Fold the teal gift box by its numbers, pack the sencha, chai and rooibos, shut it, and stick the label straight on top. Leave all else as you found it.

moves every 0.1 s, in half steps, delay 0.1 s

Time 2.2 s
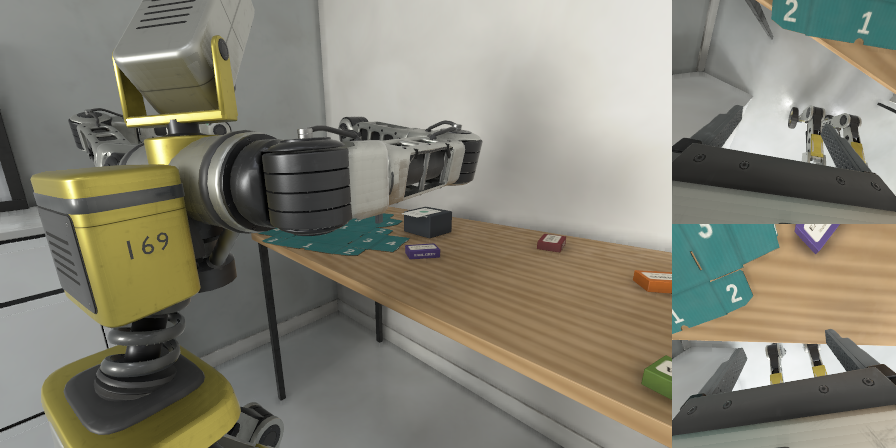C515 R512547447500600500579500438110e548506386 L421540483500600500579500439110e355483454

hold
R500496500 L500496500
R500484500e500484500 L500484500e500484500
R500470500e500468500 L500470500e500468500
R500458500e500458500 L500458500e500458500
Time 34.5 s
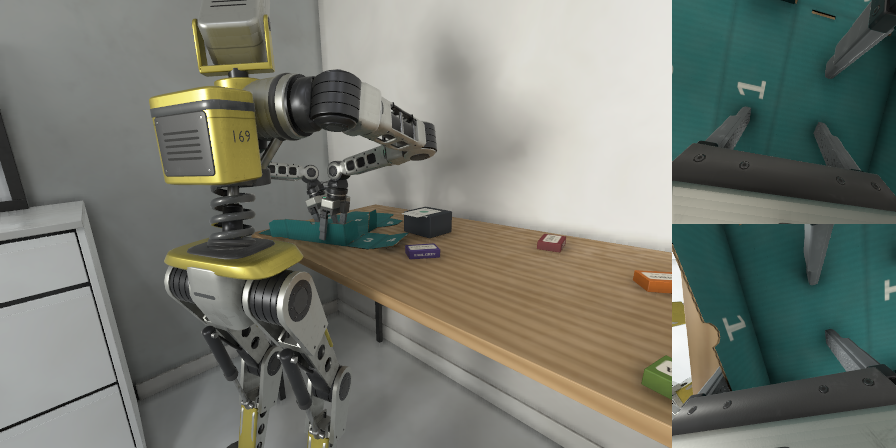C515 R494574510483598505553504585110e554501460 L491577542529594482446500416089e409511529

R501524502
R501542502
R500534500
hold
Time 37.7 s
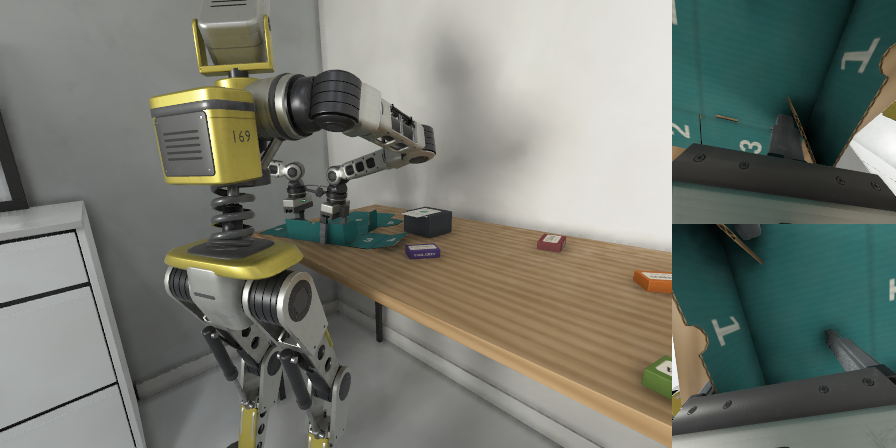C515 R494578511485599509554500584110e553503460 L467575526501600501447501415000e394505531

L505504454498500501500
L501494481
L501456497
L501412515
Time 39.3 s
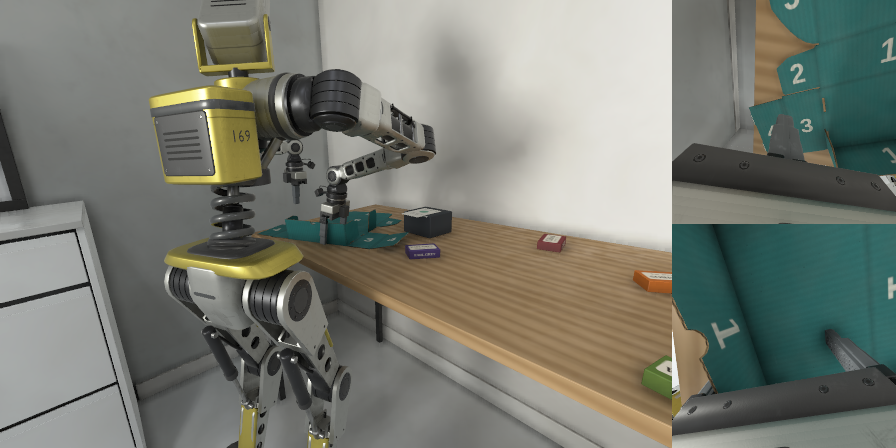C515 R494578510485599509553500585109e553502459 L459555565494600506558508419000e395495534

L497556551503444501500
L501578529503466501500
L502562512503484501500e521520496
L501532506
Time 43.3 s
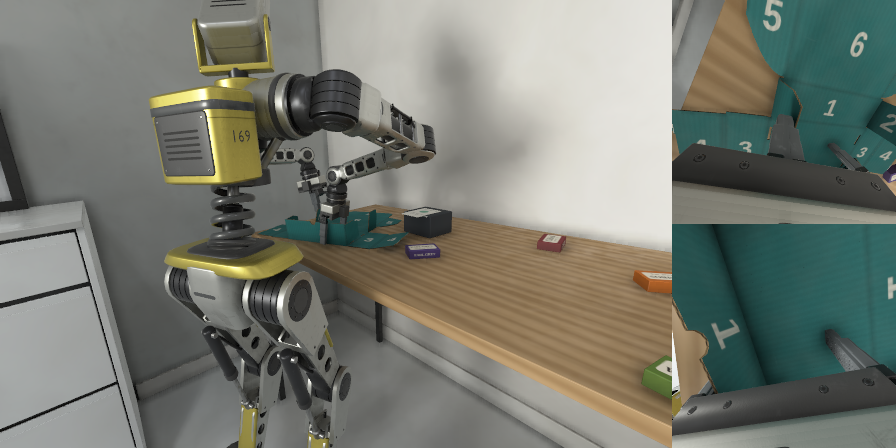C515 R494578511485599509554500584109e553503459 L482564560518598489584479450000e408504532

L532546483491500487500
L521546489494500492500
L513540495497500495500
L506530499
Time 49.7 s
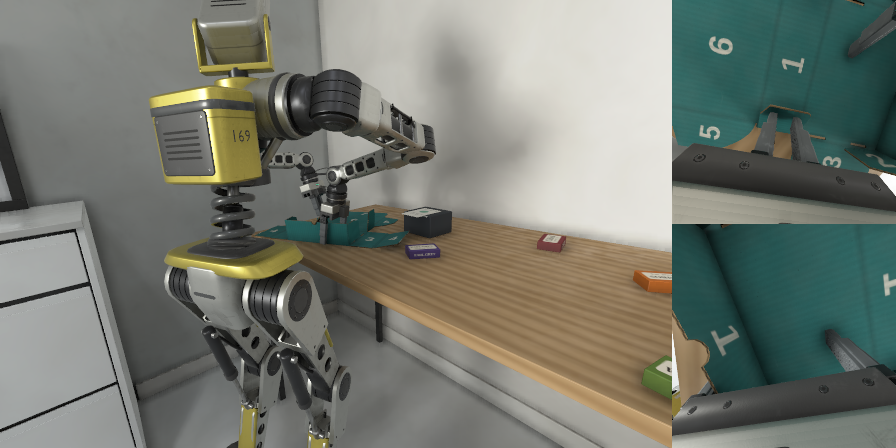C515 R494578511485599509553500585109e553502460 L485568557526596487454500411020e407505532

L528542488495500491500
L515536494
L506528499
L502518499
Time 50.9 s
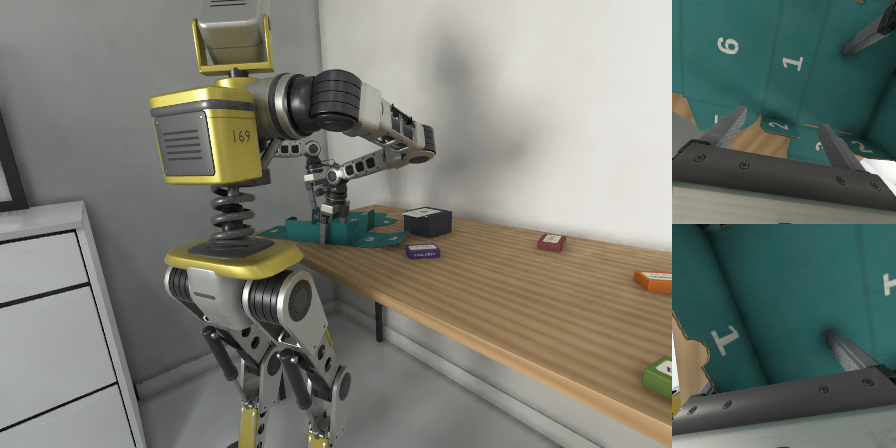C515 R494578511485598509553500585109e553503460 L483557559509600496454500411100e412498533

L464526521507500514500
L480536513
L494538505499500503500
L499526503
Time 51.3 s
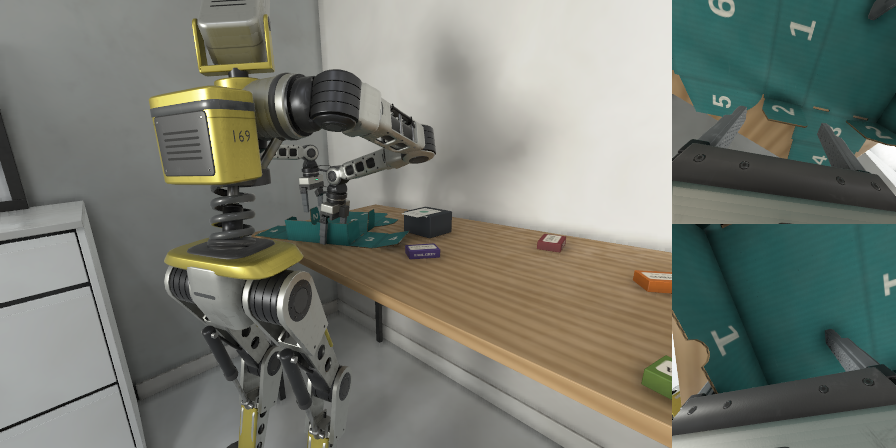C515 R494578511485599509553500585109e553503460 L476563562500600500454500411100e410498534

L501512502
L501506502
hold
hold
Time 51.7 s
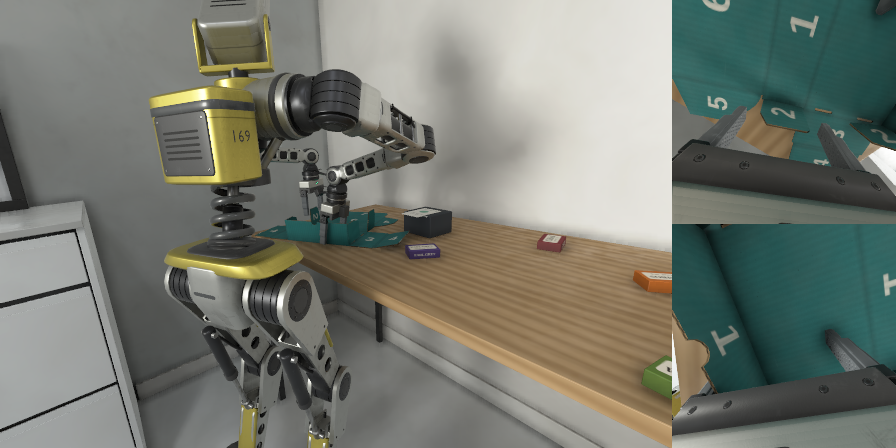C515 R494578511485599509553500585109e553503460 L476565562500600500454500411100e411500533

L501526497
L501546493
L496542488
L492522484
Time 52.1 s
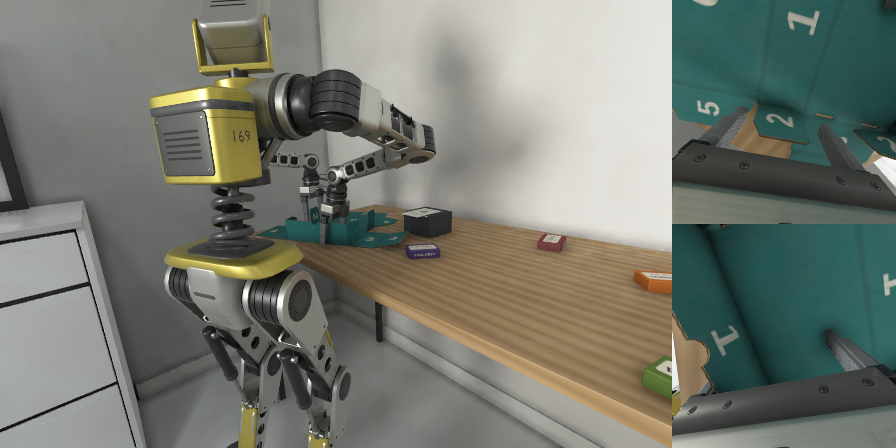C515 R494578511485599509553500585109e553503460 L476571561500600500454500411100e411502532

L492502484498500501500
L494486488496500502500e489484506
L493474486493500504500e492480506
L489466479489500506500
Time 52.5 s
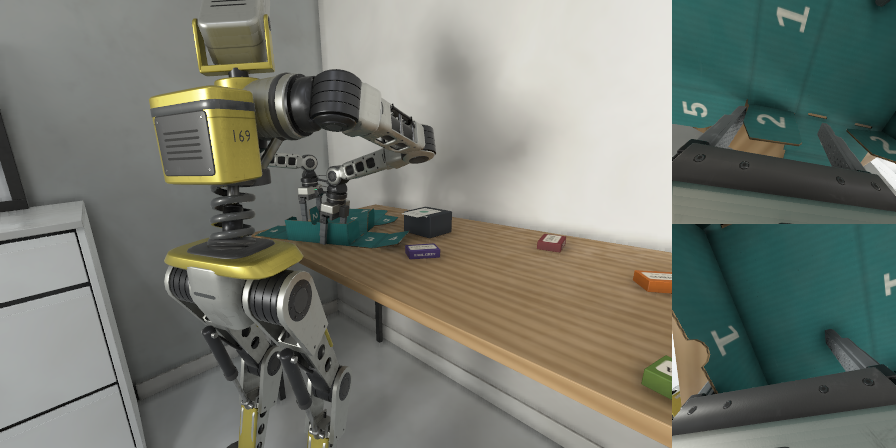C515 R494578511485599509553500585109e553502460 L474570558500600499454499411100e409502533

L484462470488500506500
L481464463486502507500
L477472456486502507500
L476480449488500506500
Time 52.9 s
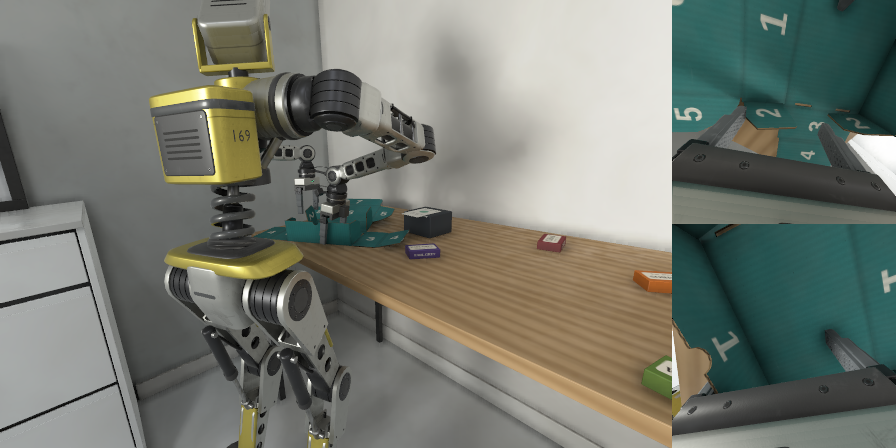C515 R494578511485599509553500585109e553502460 L471561552496600492454491412101e406498534

L475492448493500504500
L475504448496500502500
L473518449502500499500
L473530453504500498500
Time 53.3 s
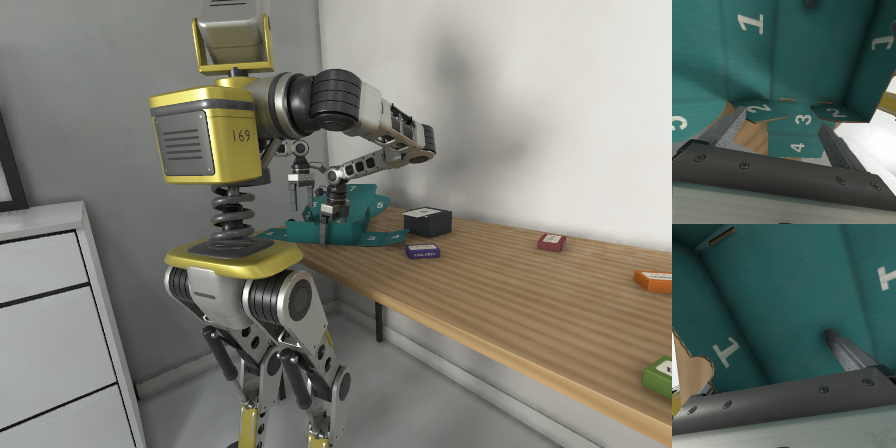C515 R494578511485599509553500585109e553502459 L467557543497600494455494411101e399497534

L480538465504500498500
L486542478500502500500
L489542483
L490544485488500506490
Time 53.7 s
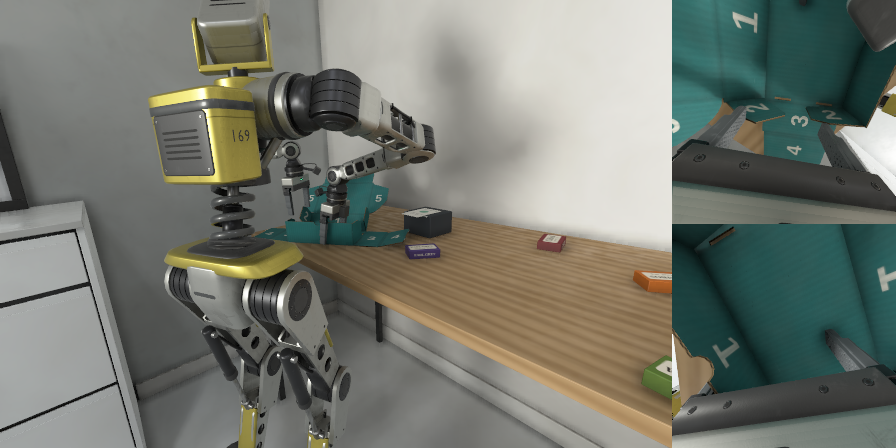C515 R494578511485598509553500585110e553502460 L465557539504600506454507411101e391498533

L493546486
L490548485482502509492
L490548485
L490550485
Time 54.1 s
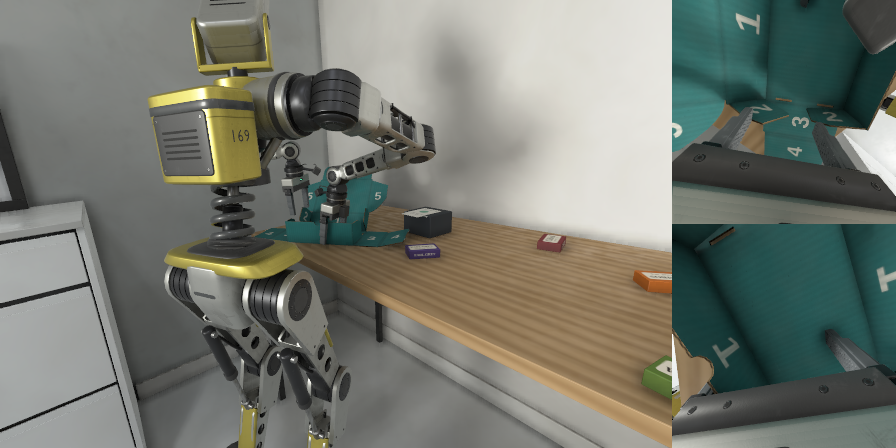C515 R494578510485598509553500585110e553503460 L465558539504600508455509411084e391498533

hold
hold
L490540485
L488530481
L488524477
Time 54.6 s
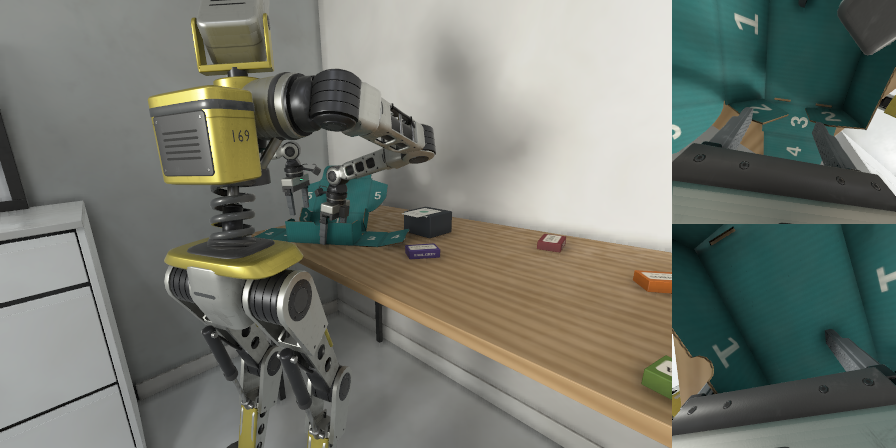C515 R494578510485598509553500585110e553503459 L465557538504600507455508411084e391499533

L488522472
L487522471488500506500
L488522472489500506497
L490524476e497502499
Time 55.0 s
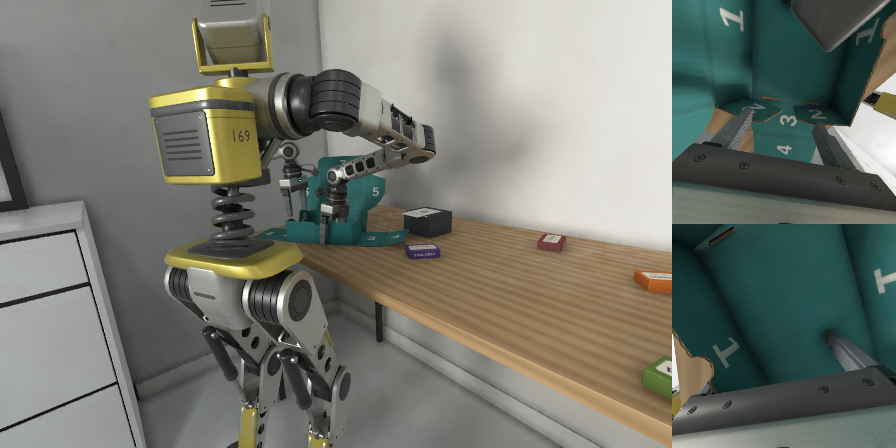C515 R494578511485598509553500585109e553503459 L463558533502600504454504411083e390499532

L492524480493500504493
L493524486
L495524491493500504491
L497524495
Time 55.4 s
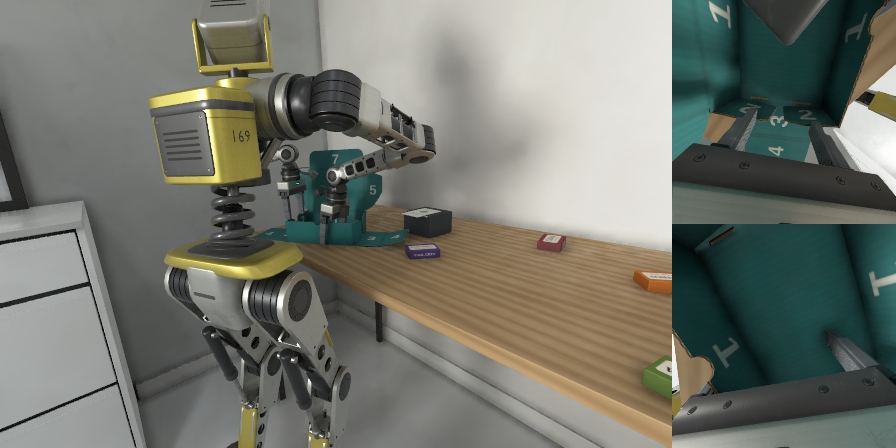C515 R494578511485599509553500585109e553503459 L461560529501600502454503411064e389499532

L497524495495500503497
hold
hold
hold
L498522501498504501500
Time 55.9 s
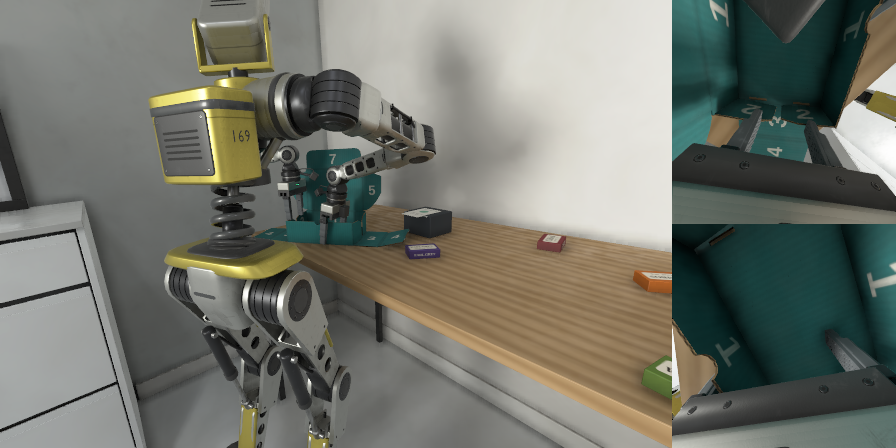C515 R494578511485599509553501585109e553503460 L461561529500600501454501411060e390500532

L499522507498508501500
L500522518498512501500
L501522524498516501500
L504522529498516501500
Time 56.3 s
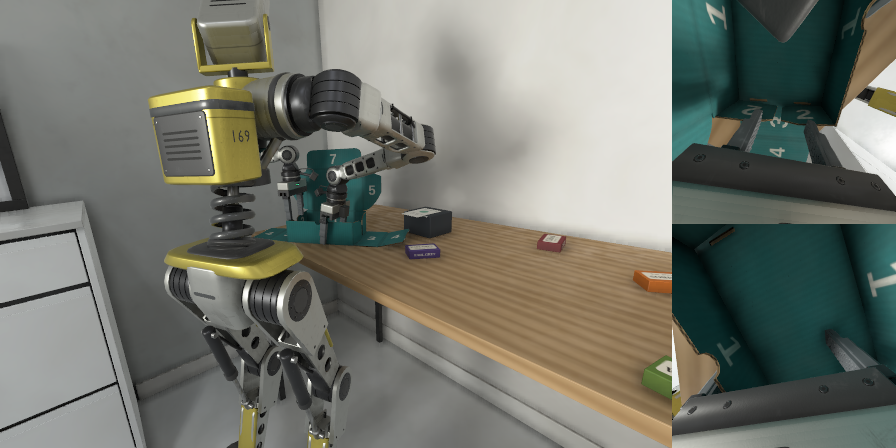C515 R494578511485598509553500585110e553503460 L461561530501600501450501414059e389499532

L507524530496516502500
L507526530495516503500
L505530527495514503500
L502534521496510505500
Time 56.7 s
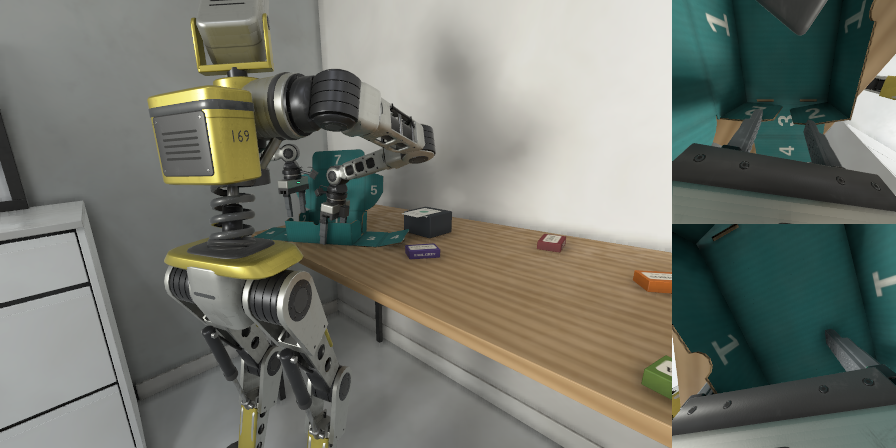C515 R494578511485598509553500585110e553503460 L463559534502600502440503420059e390498533

L499538516494508505500
L497540506492502506500
L494542501
L493542499490498507500
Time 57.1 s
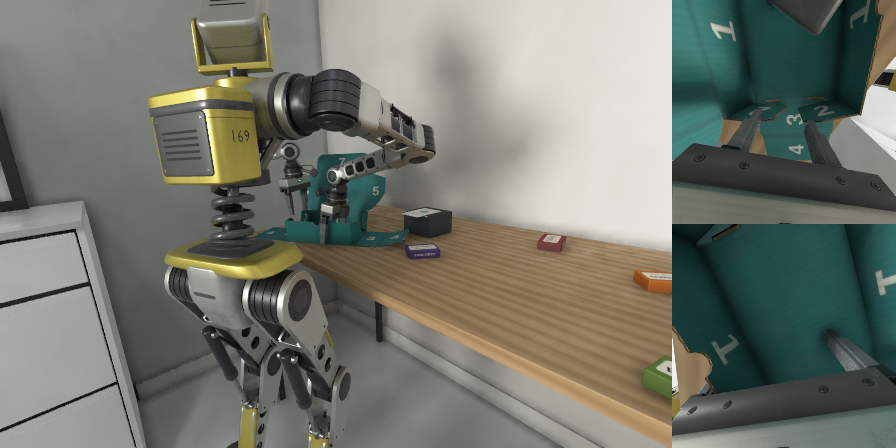C515 R494578511485598509553500585110e553503460 L464558536503600504437505423060e391498533

hold
hold
hold
L491530491490488507500
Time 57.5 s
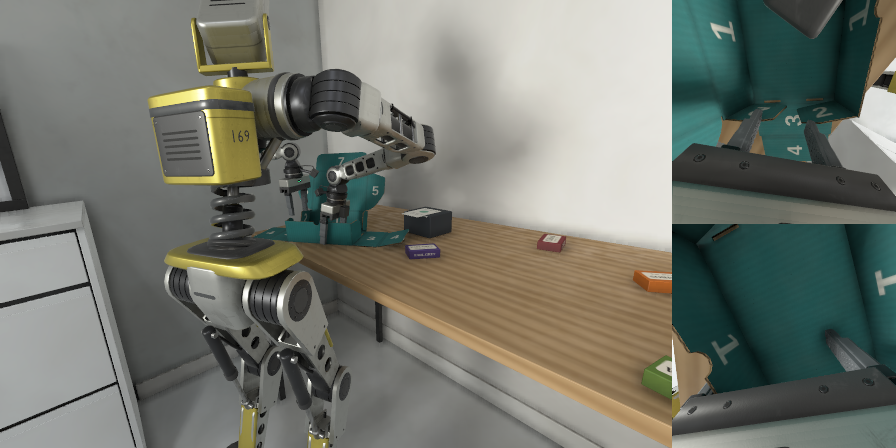C515 R494578511485598509553500585110e553503460 L464559536503600504437505422060e391498533

L489520479490478507512
L488516477491478505500
L490516481493482504505
L494518485493488504500
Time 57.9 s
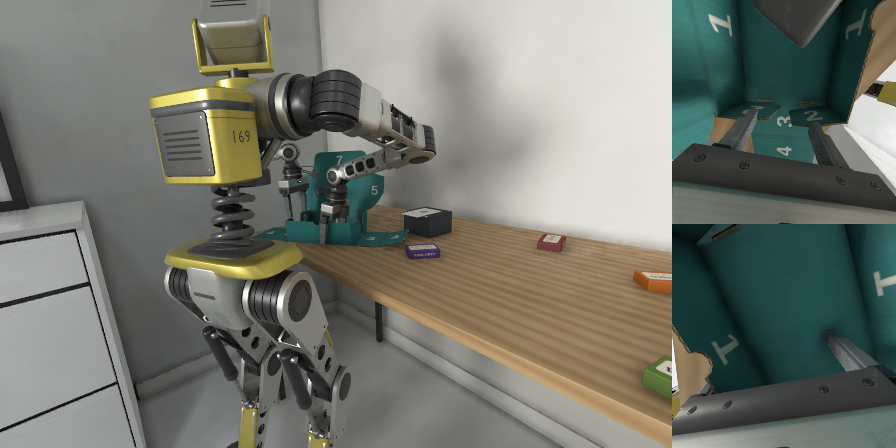C515 R494578511485598509553500585110e553503459 L463559532502600503446503416072e390499533

R501518493 L497520490495492503493
R502504487492498502500 L499520494496494505500
R509488477492494497500 L500520496495494503493
R516480458493488490500 L500520496496494502500
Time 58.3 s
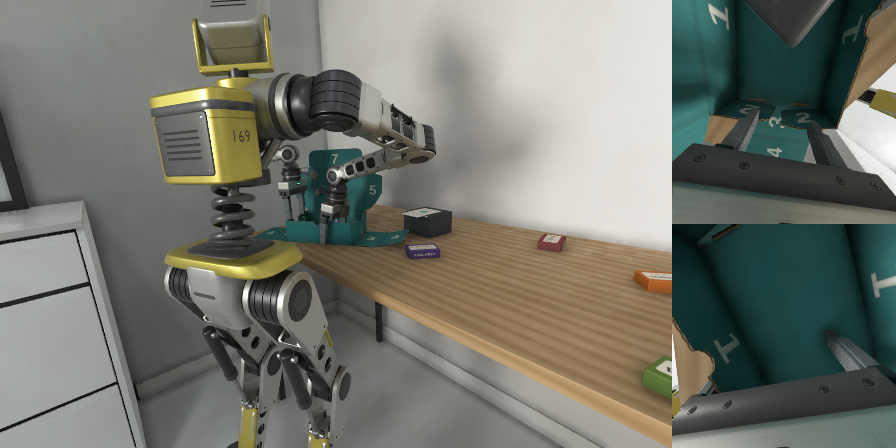C515 R494578510485599508552501585110e553502459 L462560530501600501452502412068e390500532

R523480445495482482470
R525490444496482479500
R521496450495484482500
R512498471496490488500
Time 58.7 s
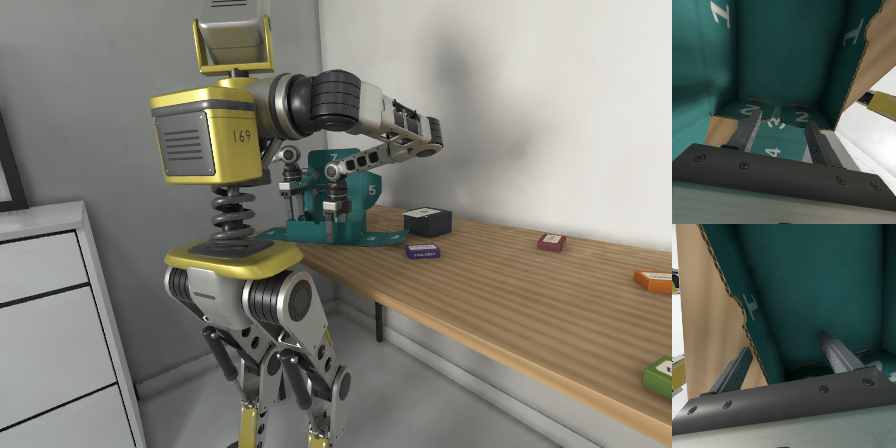C515 R498574499496600504542498591080e557498457 L462561530500600501454501411061e390500532

hold
hold
R501502502500500500465
hold
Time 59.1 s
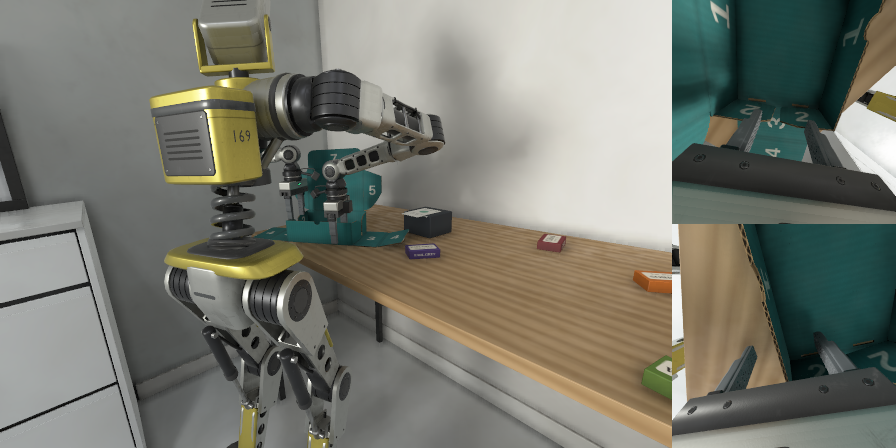C515 R500573496501600502538497592080e557497457 L462561530500600501454501411061e390500532

hold
hold
R500500500500500500467
hold
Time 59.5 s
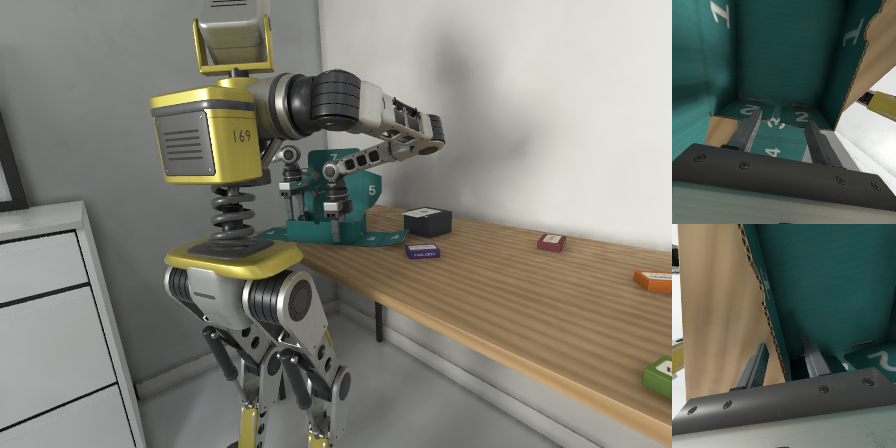C515 R500573496502600503538497593045e557497457 L462561530500600501454501411061e390500532

hold
hold
R499502503498500501488
hold
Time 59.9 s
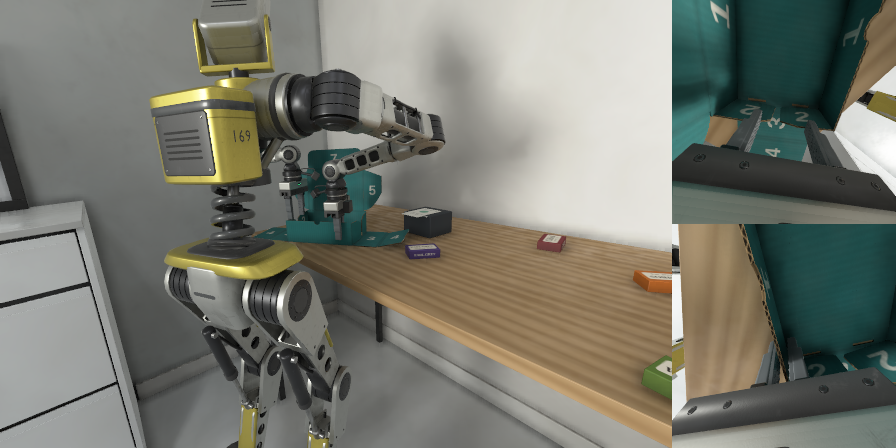C515 R500573496502600503538497593012e557497457 L462561530500600501454501411060e390500532

R499502503
hold
hold
R496502497502504499500e499496503 L499516498500502500500
R492502493502506499500 L498516496500506500500
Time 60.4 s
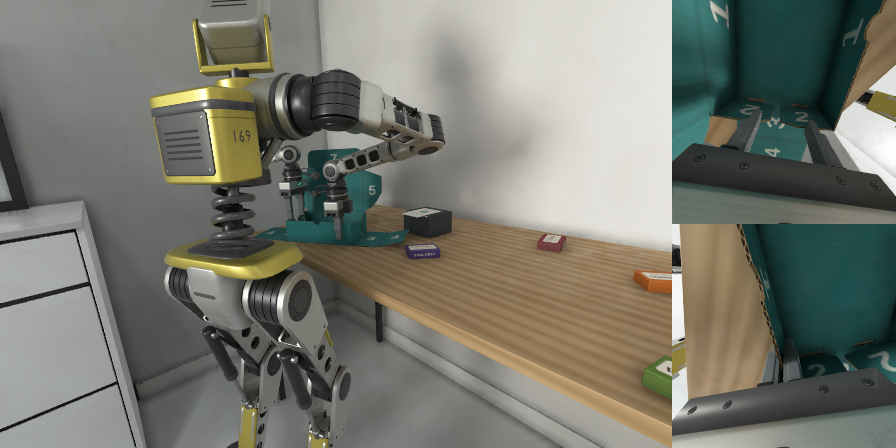C515 R500573495501600502538498592003e557497457 L462561530500600500454500411061e390500532

R486502490502510499500 L496516497498510501500
R482502487500512500500 L495518498498512501500
R482502487500512500500 L496518500499512498500
R483502489500510500500 L497518499499510498500
